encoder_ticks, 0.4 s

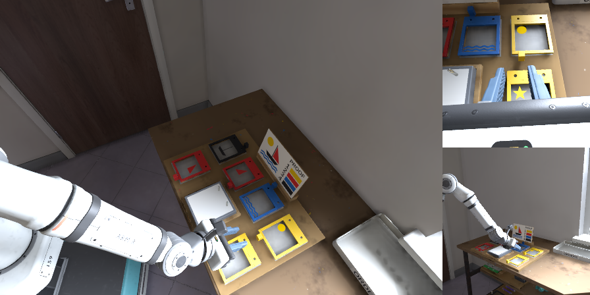R joints 10 38 111 -63 -27 34, 711 -21 861, 70 29 -65, 42 -90 5, 33. Torso joints 437. Base. Camera 657 -212 1548, 3 59 -81, 100 -5 0
2159,2475,3306,1327,1742,2438,33,437,0,0,2048

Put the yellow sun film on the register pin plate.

2166,2492,3294,1321,1715,2474,33,437,0,0,2048
